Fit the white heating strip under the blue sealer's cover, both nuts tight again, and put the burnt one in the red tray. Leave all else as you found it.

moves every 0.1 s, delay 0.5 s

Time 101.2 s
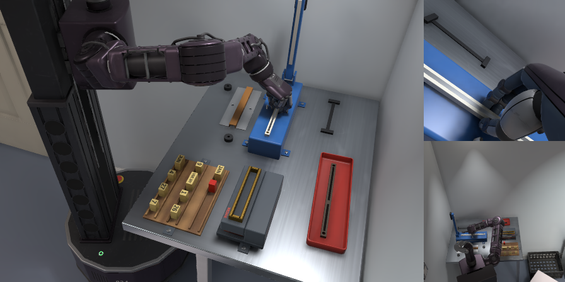C543 R539677470501600505593501462008t512528604i520549606m505550605r491536547l482535542e488608419

Rt500495500i500509500m500508500r500500501l500500501
R499500501i500507500m500508500r501497503l501497503
Rt501498500i500504500m500507500r500499505l500499503
Rt501500500r500499503l501498505
Rr500500502
R500501501r500500502l501499503
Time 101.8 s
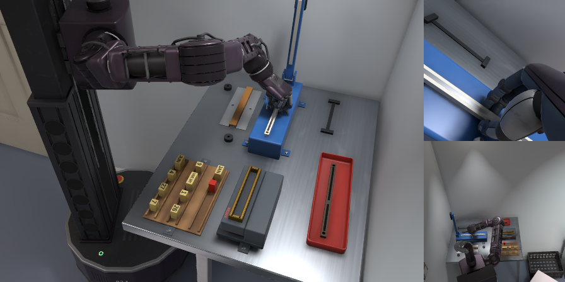C543 R539677470501600505593501462015t512524605i520552606m505552605r491536547l481535542e488608419

Rm500500501
Rr500500502l500500501
Ri500500499m500499501r500500502l500500501
hold
Rm500499500r500500502
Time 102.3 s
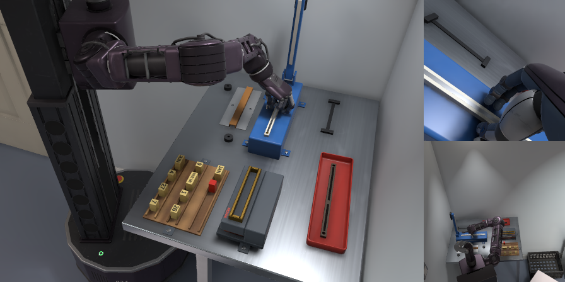C543 R539677470501600505593501462023t513522605i520557606m505559605r492534552l482533548e488608419

R499500501m500499500
R499498501i500500501
R499495501m500498501
R499490501m500499500e497492500
R498486502
R497482503
R488482512499499500500t500496500i500504500m500504500e496482508
R474485525e497472520
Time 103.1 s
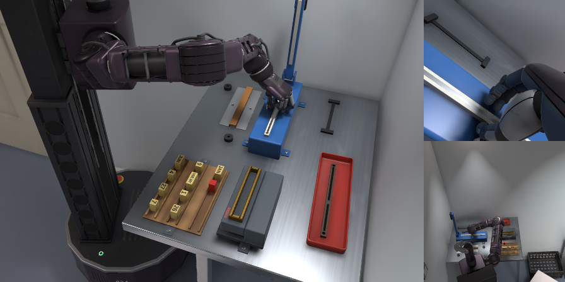C543 R539677470501600505593501462022t513522605i520557605m505557605r492534556l482532550e488608419

R463491536498498501500t500497500e499467533
R458496540497497501500e499467542
R460507538497497501500e501476545
R465520532498498501500e507493542
R476527523
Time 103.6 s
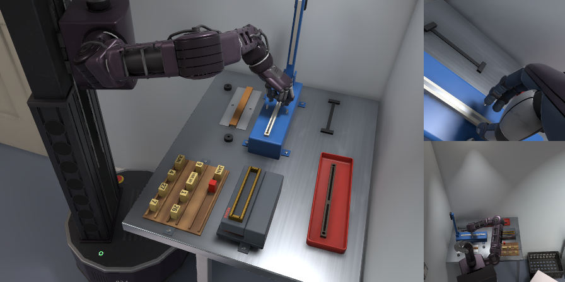C543 R536669472501600504593501463025t513520605i520558606m505558605r492534556l482532550e486599423

R489526511
R497519503
R499509501
hold
hold
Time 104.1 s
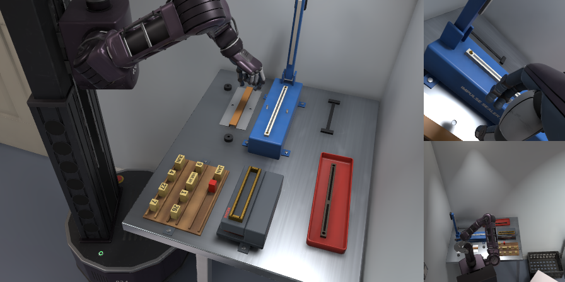C543 R517673490500600500594500466029t512519605i520561606m505560605r492534556l482532550e488591443

hold
R500507500499498500500
R499514500
R499515501500498500500
R499513501
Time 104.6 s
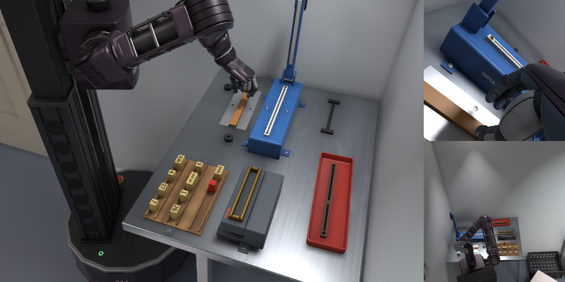C543 R515679492500600500594500467029t512519605i520561606m505560605r492534556l482532550e491595445

R499514501
R499515501
R500513501
R500510501t500506500i500493500m500495500e503505505
R499506500
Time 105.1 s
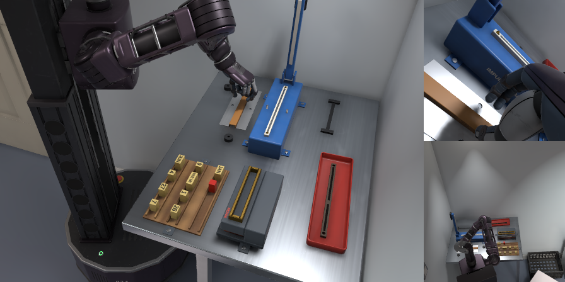C543 R515684492500600500595500469029t512519605i520561606m505560605r492534556l482532550e493599446

R499504500t500506500m500495500
Rt500502499i500498499m500499499
Rt501508498i499496499m500498499r500500498l500501499
Rt501513496i499493498m500495498l501500498
Rt501514496m500494498r500500497
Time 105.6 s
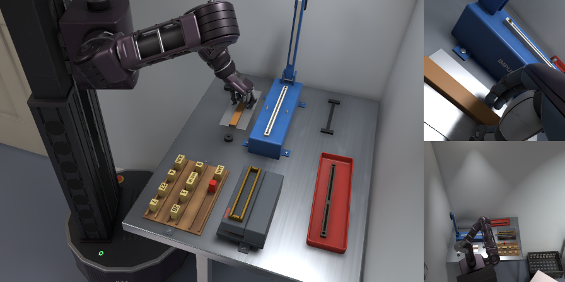C543 R515690492500600500595500469027t513520605i520559606m505560605r492534556l482532550e495603448

Rt501514496i499492498m500494498l501500498
R499500501r500500498l500500498
R499498501r500500498l500500498
R499494501r500500498l500500498
R500490501
R500486501t502514496r500500498l500501498
R499482500
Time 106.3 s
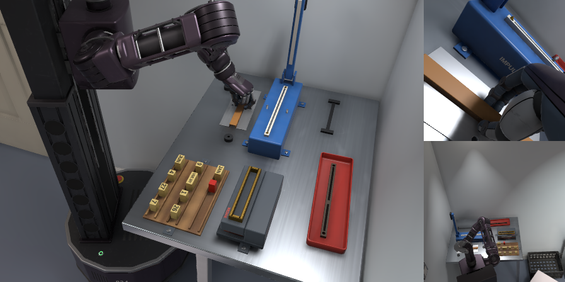C543 R515691492500600500595500469017t512525604i520554605m506554605r492534552l483533547e495603448

R499473500
R499460501r500501498l500501499e484472491
R506455495e480471485
R516459485500501500500
R527473474
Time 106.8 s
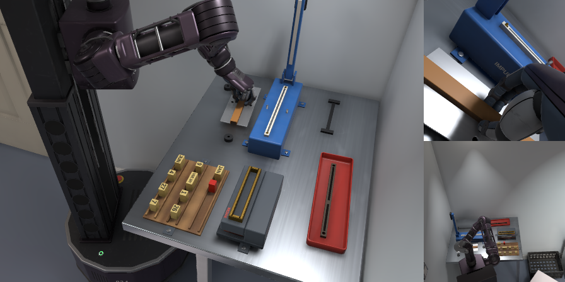C543 R515686492500600500595500469016t512525604i520554605m506554605r492533550l482534544e493599446

R535487467500501500500
R538497464m499494498r500501499
R538500464e497510476
R530503471499501499500e499512482
R519507482e503517486
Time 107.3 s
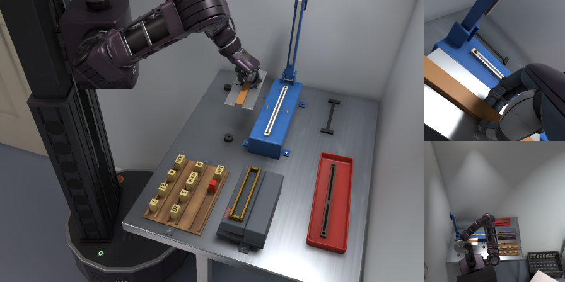C543 R519668488500600500595500468016t512525604i520554606m506555605r492534548l482535543e486589440

R508508493e505516490
R502504499
hold
hold
hold
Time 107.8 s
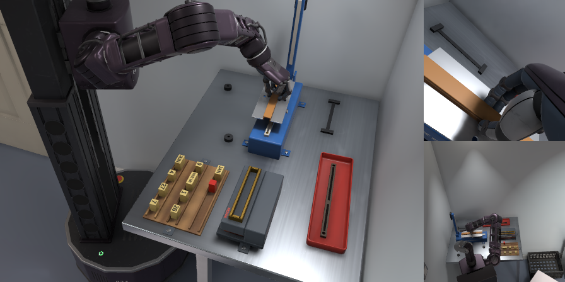C543 R538668470500600500594500467016t512525604i520554606m505554605r492535547l482535543e485595424

hold
R499503501500501499500
R499506501500502497500
R499507501500502498500
R499506501
R499506501
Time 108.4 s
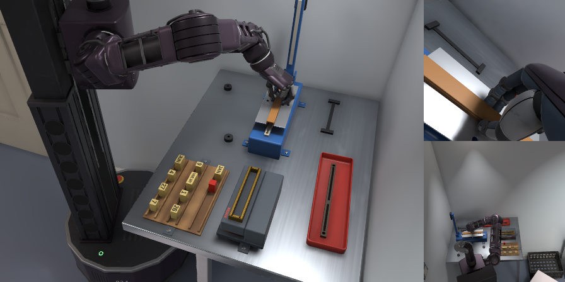C543 R539670470500600500594500467016t512525604i520554606m505554605r492535547l482535543e485597423

R499506501
R499506501
R499506501
R499504501
R499502501
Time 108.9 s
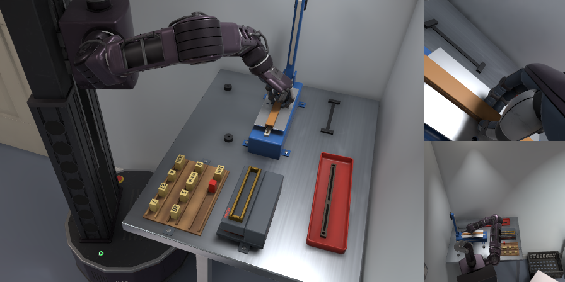C543 R539672470502600500594498465016t512525604i520554606m505554605r492535547l482535543e487599424

hold
hold
hold
R499500501t501507499i499496499m500496499
Rt501500500i500499500m500499500
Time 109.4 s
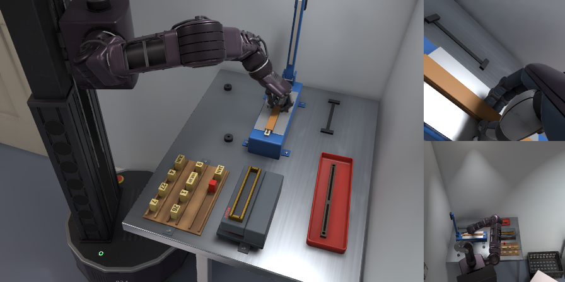C543 R539676470502600500594498465016t512525604i520554606m505554605r492535547l482535543e488601424

R499501501t500498500i500502500m500502500
Rt500496500i500504500m500504500
Ri500504500m500504500
Rm500502500
Rt500497500
Rt500497500
R499499501t500497500
R499497501t500497500
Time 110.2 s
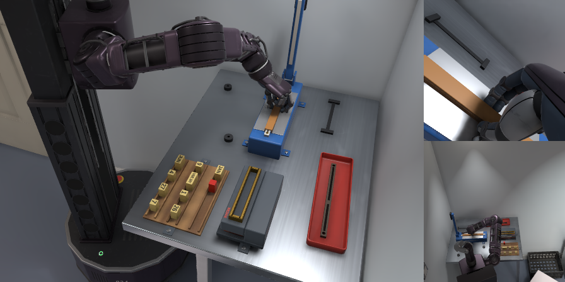C543 R539676470502600500594498465020t512523604i520556606m505556605r492535547l482535543e488601424

R499494501t500496501
R499490501
R499487501t500499500
R498484502500499499500t500501500i500501500r500500501l500500501e494489500
R492484510500493497500t500499500i500504500m500503500r500499505l500499503
R482484523500483494500t500498500r500499504
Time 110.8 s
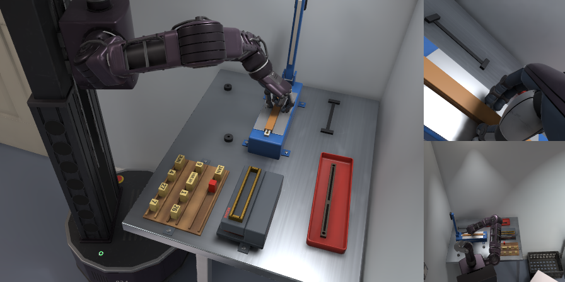C543 R539675470502600500594498465026t512520604i520559606m505559605r492535547l482535543e488601424

R474486534500475491500m500503500l500499505
R470490539500470490500r500500502
R469493542500468493500e497494502
R469496542498468498500
R470499543497467503500i500499499r500500502
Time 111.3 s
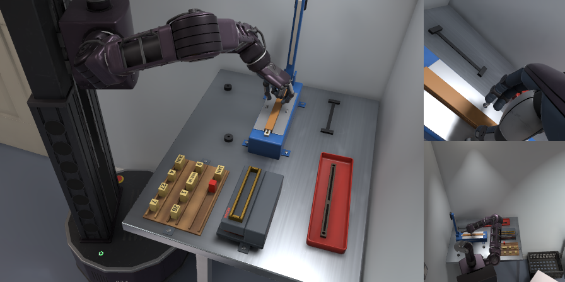C543 R536668474507600500597494476031t512518605i520562606m505561605r492534551l482534546e485596423

R471502543496468506500l501500501
R471505543496467507500e504492522
R471507543495468507500r500500502
R474515538496472506500
R480526530497478505500
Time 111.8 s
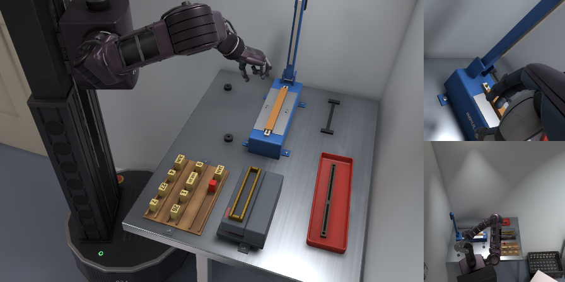C543 R520665495513599505594486531033t512517604i520562606m505562605r492534553l482533549e484593426

R488531518499486503500
R495526508
R498516502
hold
hold
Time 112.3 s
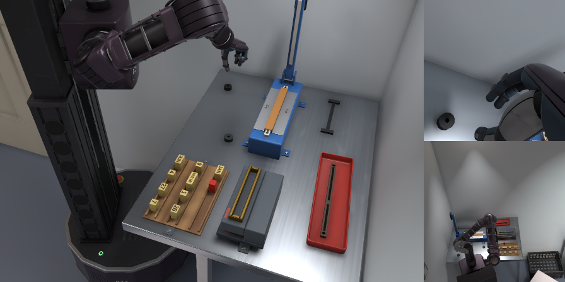C543 R506671514501600500567499574032t512517604i520562605m505562605r492534556l482533550e488593438

hold
R500507501
R500514501
R500516501
R499514501e505510503
